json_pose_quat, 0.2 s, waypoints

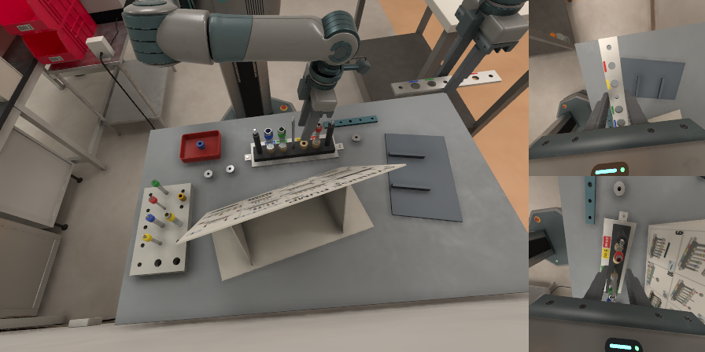R 608 26 114, -5 -18 -98, 97 -25 0, 40. L 671 360 206, -1 0 -100, 97 -25 -1, 36. Camera 992 -161 659, -47 6 -88, 32 94 -10
{"right": {"position": [0.608, 0.026, 0.114], "rotation": [0.059, 0.787, 0.610, -0.074], "gripper": 0.040}, "left": {"position": [0.671, 0.360, 0.206], "rotation": [0.003, -0.790, -0.613, 0.002], "gripper": 0.036}}

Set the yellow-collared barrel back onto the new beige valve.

{"right": {"position": [0.610, 0.015, 0.180], "rotation": [0.058, 0.787, 0.610, -0.074]}, "left": {"position": [0.671, 0.359, 0.207], "gripper": 0.000}}
